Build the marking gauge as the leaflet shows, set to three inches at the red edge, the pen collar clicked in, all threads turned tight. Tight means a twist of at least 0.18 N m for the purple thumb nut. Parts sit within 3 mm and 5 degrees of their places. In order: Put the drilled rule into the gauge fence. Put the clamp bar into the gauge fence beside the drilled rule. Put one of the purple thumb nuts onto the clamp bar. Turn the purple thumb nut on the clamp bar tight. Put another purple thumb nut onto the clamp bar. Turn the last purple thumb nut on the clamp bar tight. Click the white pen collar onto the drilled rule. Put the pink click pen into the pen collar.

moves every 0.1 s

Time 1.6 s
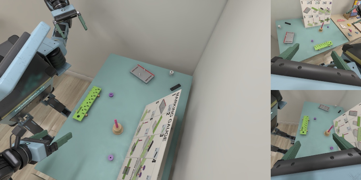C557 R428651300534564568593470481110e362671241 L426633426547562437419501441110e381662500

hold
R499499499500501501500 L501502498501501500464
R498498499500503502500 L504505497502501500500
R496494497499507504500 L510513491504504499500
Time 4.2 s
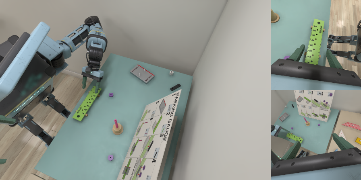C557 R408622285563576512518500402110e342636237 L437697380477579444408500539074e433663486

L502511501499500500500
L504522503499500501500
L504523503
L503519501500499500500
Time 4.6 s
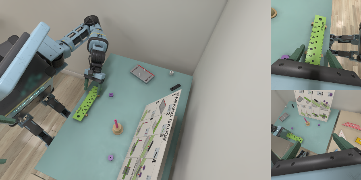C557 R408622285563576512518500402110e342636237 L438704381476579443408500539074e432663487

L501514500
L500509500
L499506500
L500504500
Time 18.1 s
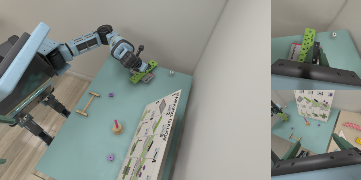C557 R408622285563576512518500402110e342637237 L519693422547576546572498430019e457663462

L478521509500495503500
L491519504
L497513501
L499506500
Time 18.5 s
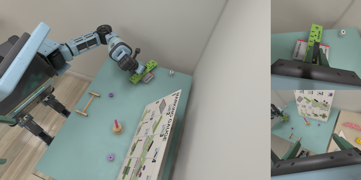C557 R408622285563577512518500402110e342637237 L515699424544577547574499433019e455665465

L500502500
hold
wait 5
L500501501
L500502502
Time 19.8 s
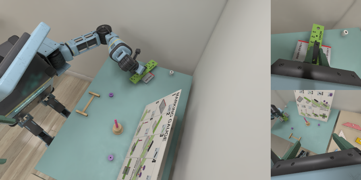C557 R408622285563576512518500402110e342637237 L515701426543576549574501433019e454665466

L500504503
L500504501
L500505500
L500505500
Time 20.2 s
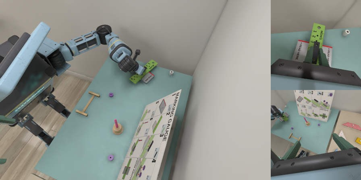C557 R408622285563576512518500402110e342637237 L515703427543576549574501433019e454666466

L500505500
L500506500
L500506500
L500506500
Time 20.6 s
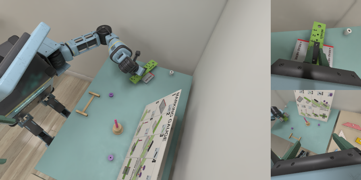C557 R408622285563576512518500402110e342637237 L515706427543576549574501433019e454667466

L500506500
L500505500
L500505500
hold
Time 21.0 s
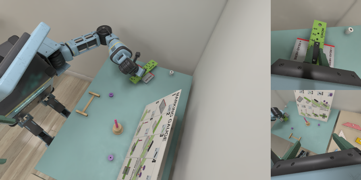C557 R408622285563576512518500402110e342637237 L515708427543576549574501433019e454667466

hold
L500500500
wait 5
L500500500500500501514
hold
hold
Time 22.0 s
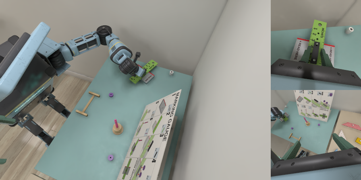C557 R408622285563576512518500402110e342637237 L515708427542576549574501433033e454667466

hold
L500498500
L500495500
L500487500500500500511
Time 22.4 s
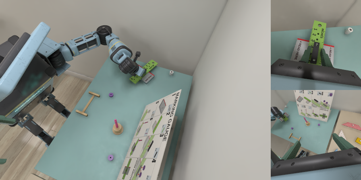C557 R408622285563576512518500402110e342637237 L515706427542577549574501433033e454667466

L500475500
L492469492500506501500
L478472478499515503500
L467479468499523504500
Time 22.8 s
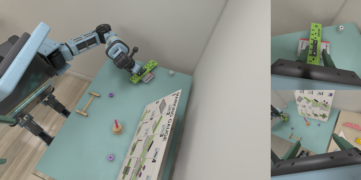C557 R408622285563577512518500402110e342637237 L511696422546578543567502426044e453665467

L462486464500526505500
L460491461500527506500
Re500500500 L459495460501528508500e503493496
L457499460501528512500
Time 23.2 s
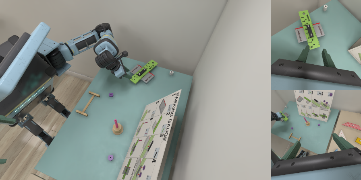C557 R408622285563577512518500402110e342637237 L492691404551583521527507404044e453662467

L455503460501528517500
L456506462500527522500
L459509466499524527500
L463512471499521529500
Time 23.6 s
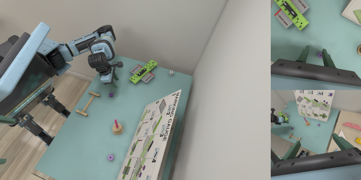C557 R408622285563577512518500402110e342637237 L473693388526597505487509401044e458661460

L468516476498517527500e508502487
L476519483498512521500
L486519490498507512500
L494516495499504506500
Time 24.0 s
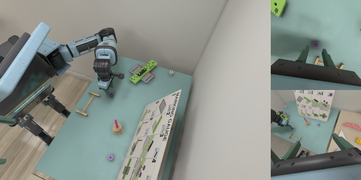C557 R408622285563577512518500402110e342637237 L465701382501600501470501405044e460663456

L498510499
L500505500
L500502500
hold
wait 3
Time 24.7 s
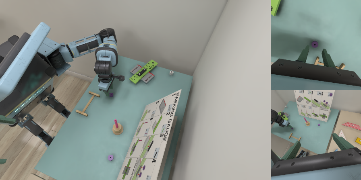C557 R408622285563576512518500402110e342637237 L464703382499600501469500405044e460664456

L501510502499499500500
L503520503499498499500
L503522503
L501518501
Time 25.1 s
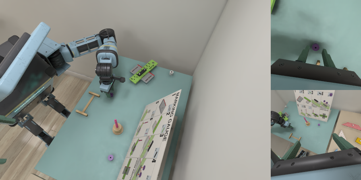C557 R408622285563576512518500402110e342637237 L465709383500600500471500404044e459667458

L500514500
L500510500
L500506500
L500504500
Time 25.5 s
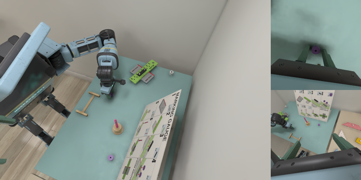C557 R408622285563576512518500402110e342637237 L465714383500600500471500404044e459668458

hold
hold
L500499500500500500460
L500500500500500500460
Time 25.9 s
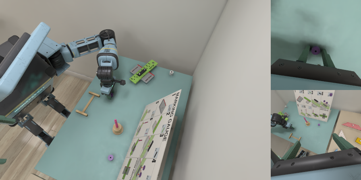C557 R408622285563576512518500402110e342637237 L465715383500600500471500404034e459668458

L500500500500500500466
hold
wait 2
L500497500
L500491500
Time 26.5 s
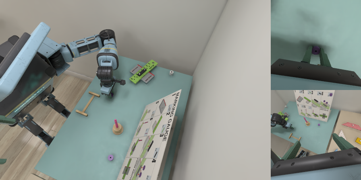C557 R408622285563576512518500402110e342637237 L465714383500600500471500404026e459668458

L500478500
L502467501500498499500
L511462507498487493500e497485504
L521464514495474486500e491485514
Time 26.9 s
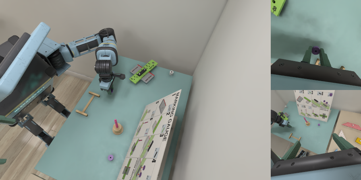C557 R408622285563576512518500402110e342637237 L467702384505600499478500402026e459664459

L529473519491465481500e485490522
L533482522488459480500
L536488524485456484500
L536490525482455489500
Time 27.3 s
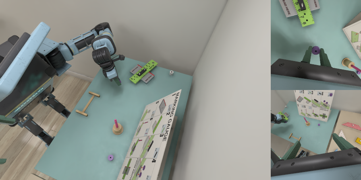C557 R408622285563576512518500402110e342637237 L481692393533594494534482408026e452662469

L535492526481454494500
L534494526481454500500
L533497526482455506500
L531500526484455512500
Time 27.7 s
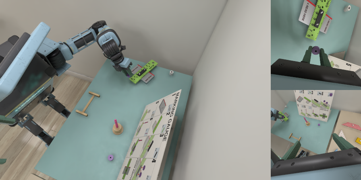C557 R408622285563576512518500402110e342637237 L496690404538592494583463457026e447663475

L528502526487455517500
L525504524491457520500e512497488
L521509522495461521500e515497485
L518514518498467519500e514499483
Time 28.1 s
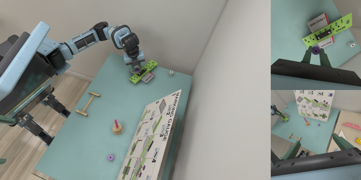C557 R408622285563576512518500402110e342636237 L507692415513599498597487522026e451663470

L512518512500478513500
L506519506501488507500
L502514503501495503500
L501506501
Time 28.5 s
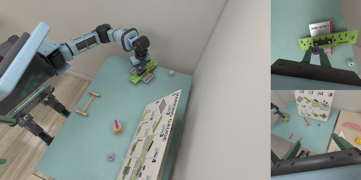C557 R408622285563576512518500402110e342637237 L510699419500600500590500543026e454664466

L500502500
hold
L500500500
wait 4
L500501500500499500500
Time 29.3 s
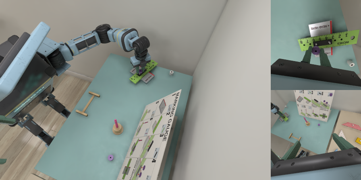C557 R408622285563576512518500402110e342637237 L510700419500600500590500543026e453664466

L499503501500498500500
L499505503500497500500
L499505503500497500500
L499505503500497500500
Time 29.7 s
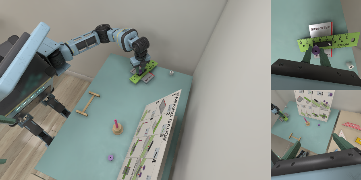C557 R408622285563576512518500402110e342637237 L510701420500600500589500546026e453664467

L499504502
L499504501500498500500
L500505501
L500506500
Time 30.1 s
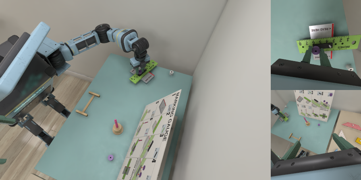C557 R408622285563576512518500402110e342637237 L509703420500600500587500549026e452665468

L500506500
L500506500
L500506500
hold
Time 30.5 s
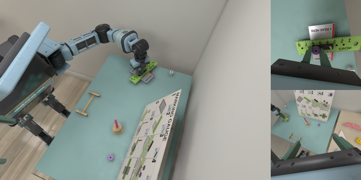C557 R408622285563576512518500402110e342637237 L509705420500600500587500549026e452666469

hold
L500502500500524500500
L500502500500548500500
L500503500500557500500
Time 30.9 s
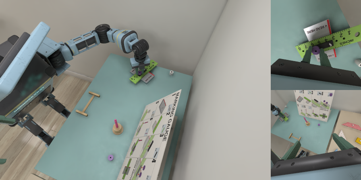C557 R408622285563576512518500402110e342637237 L509706420500600500599500517026e452666469

L500503500500558500500
L500503500500559500500
L500503500500559499500e499498502
L500503500500558499500
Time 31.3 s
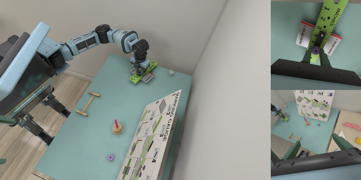C557 R407622285563576512518500402110e342637237 L509706420500600500584500445026e452666468

L500503500500555499500
L500503500500543500500
L500503500500529500500
L500500500500499500500
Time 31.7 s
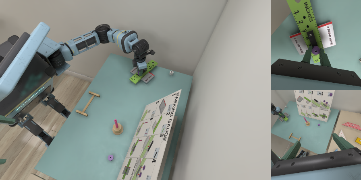C557 R407622285563576512518500402110e342637237 L509706420500600500525500403026e452666468

hold
hold
hold
hold
L500501500500511500500
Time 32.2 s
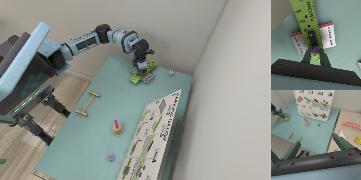C557 R408622285563576512518500402110e342637237 L509706420500600500534500406026e452666468

L500502500500523500500
L500502500500528500500
L500503500500528500500
L500503500500528500500
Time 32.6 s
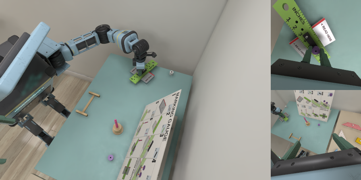C557 R408622285563576512518500402110e342637237 L509706420500600500503500400026e452666468

L500503500500529500500
L500503500500529500500
L500503500500528500500
L500503500500528500500
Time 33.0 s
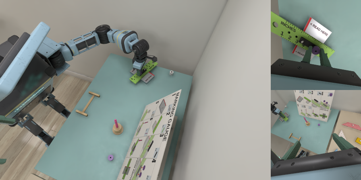C557 R407622285563576512518500402110e342637237 L509706420500600500457500409026e452667468

L500503500500528500500
L499503500500521499500
L499503500500514499500
L499503500500510500500e500496501
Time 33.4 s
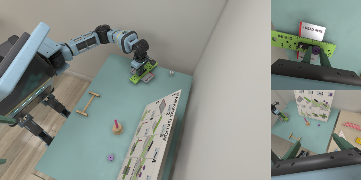C557 R408622285563576512518500402110e342637237 L509706420500600500432500427026e452667468

L499503500500510500500
L499503500500510500500
L499503500501510500500
L499503500501509500500
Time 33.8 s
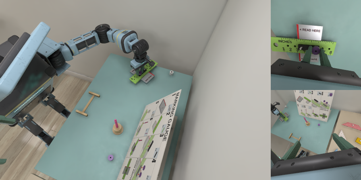C557 R408622285563576512518500402110e342637237 L509706420500600500423500436026e452666469

L499503500500509500500
L499503500500510500500
L499503500501510500500
L499503500501509500500
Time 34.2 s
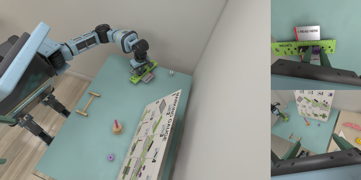C557 R408622285563576512518500402110e342637237 L509706420500600500414500449026e452666469

L499503500500511500500
L499503501500518500500
L499503501501524500500
L499503501501527500500
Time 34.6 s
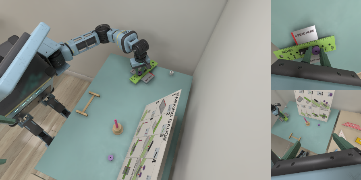C557 R408622285563576512518500402110e342637237 L509706420500600500404500471026e452666469

L499503501500528500500
L499503501500529500500
L499503501501529500500
L499503501501528500500
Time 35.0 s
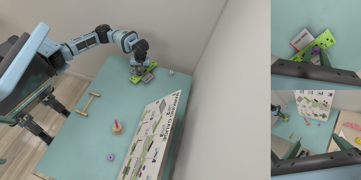C557 R408622285563576512518500402110e342637237 L509706420500600500400500508026e452666469

L499503501500528500500
L499503501500529499500
L499503501500529499500
L499503501500528500500
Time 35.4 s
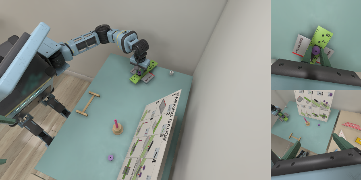C557 R408622285563576512518500402110e342637237 L509706420500600500412500548026e452667469

L499503501501528500500
L499503501501529500500e499496502
L500503501500529500500
L500503502500528500500
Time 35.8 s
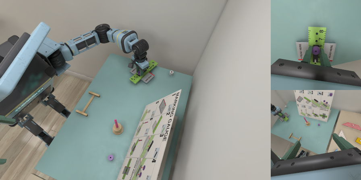C557 R408622285563576512518500402110e342637237 L509706420500600500443500582026e452666469

L500503502500528500500
L500503502500528500500
L500503501500528499500
L500503502500528499500
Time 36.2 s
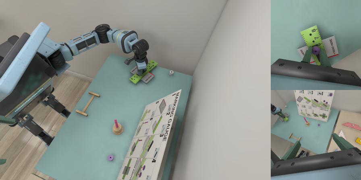C557 R407622285563576512518500402110e342637237 L509706420500600500481500598026e452666469

L500503502500529500500
L500503502500529500500
L500503501500526500500
L500503501500516500500
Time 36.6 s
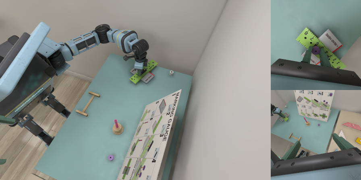C557 R407622285563576512518500402110e342637237 L509706420500600499522501598026e452666469

L500503502500506500500
hold
hold
L500500500
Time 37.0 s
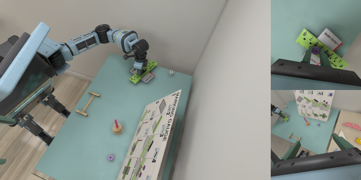C557 R407622285563576512518500402110e342637237 L509706420500600500527500596026e452666469

hold
hold
hold
L500502501500496500511
L500502501500489500500
